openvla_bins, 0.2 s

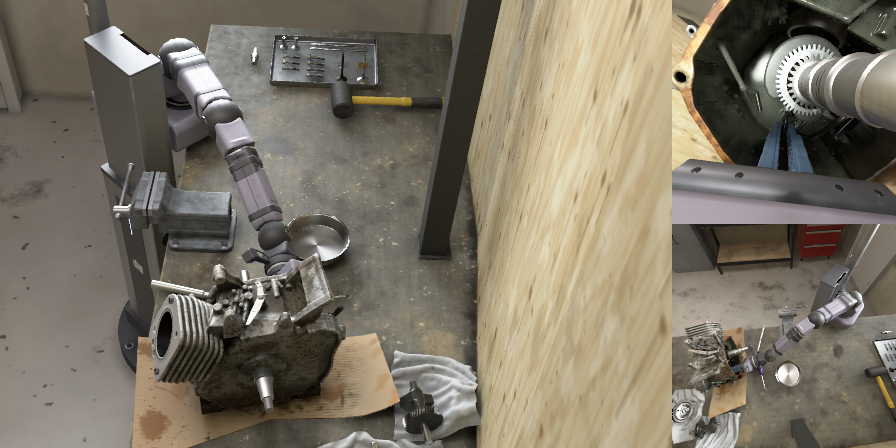R -72 239 1701, 21 77 -60, -56 60 56, 13. Camera 1504, 4 -69 -72

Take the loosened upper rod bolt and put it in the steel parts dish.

131 129 130 131 126 126 16
